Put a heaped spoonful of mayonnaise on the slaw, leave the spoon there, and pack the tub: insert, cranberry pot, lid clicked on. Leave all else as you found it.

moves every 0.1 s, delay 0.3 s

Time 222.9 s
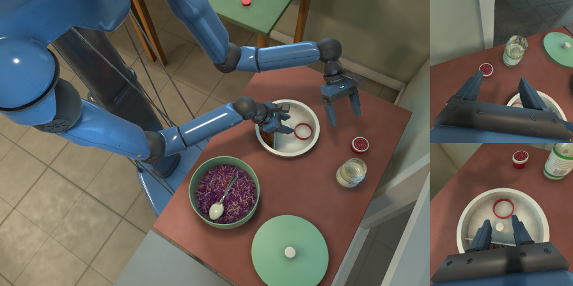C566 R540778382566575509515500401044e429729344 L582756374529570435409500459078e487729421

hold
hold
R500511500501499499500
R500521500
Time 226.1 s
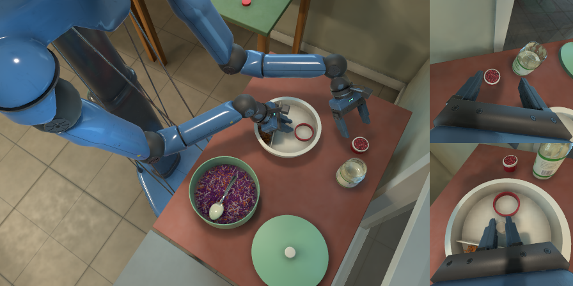C566 R539772376567574501500501400021e427730343 L594766367540570441418500443078e492727418

R488475464499515500500 L503514500
R490481472500512500500 L500504500500498499500
R494489483500507500500
hold
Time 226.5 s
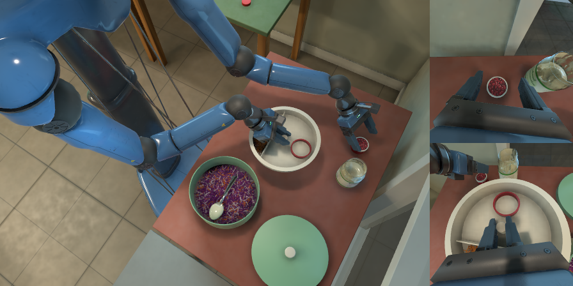C566 R534759357565574484475501403021e422731339 L603778362550571451430499428078e497724413

R500499499
hold
R497499499500501500500 L500501501
R484499491500505500500 L501510501
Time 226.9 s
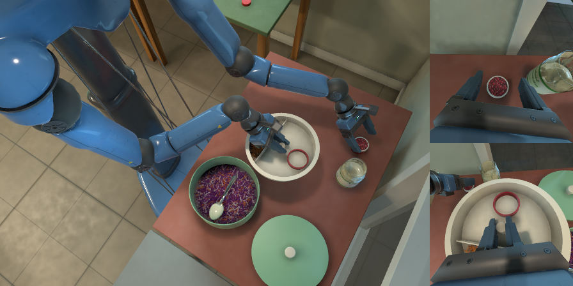C566 R531754350563574477465501406021e422731338 L603779362551571451431500427078e497724413

R469499482499509500500 L502519501
R460500475499512500500 L501522501
R456500473500513500500 L500518500
R455500473500514500500 L500511500
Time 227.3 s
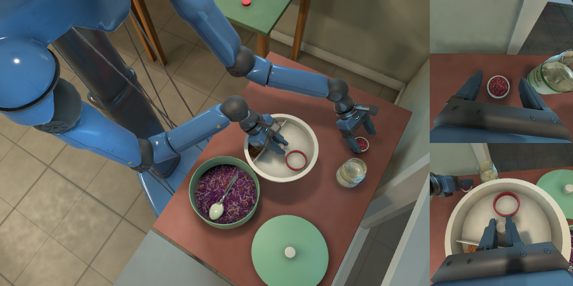C566 R529754348562575475462501408021e420732338 L603781363551571451431500427078e498724413

R457500474499514500500 L500503500500500500475
R459500475499513500500
R460500476499512500500
R461500477500512500500
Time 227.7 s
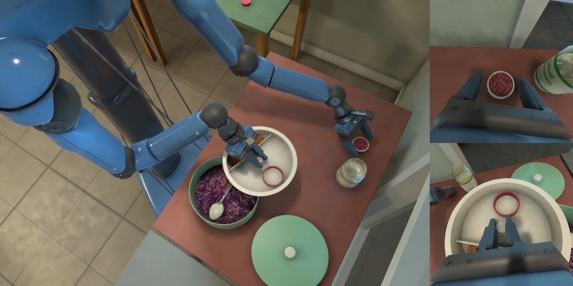C566 R511754336556574463445501417021e405733333 L604789363551571451431500427078e500722412

R463501478500512500500
R469507482499510500500
R478514487499507500500
R489519493
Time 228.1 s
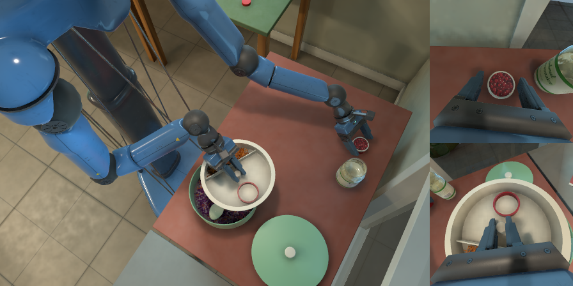C566 R493754325548574453430500428021e392733328 L604789363551571451431500427066e500722412

R497522498500501501500 L500499500500500500497
R500522500 L500500500500500500497
R500520501 L500500500
R499517501
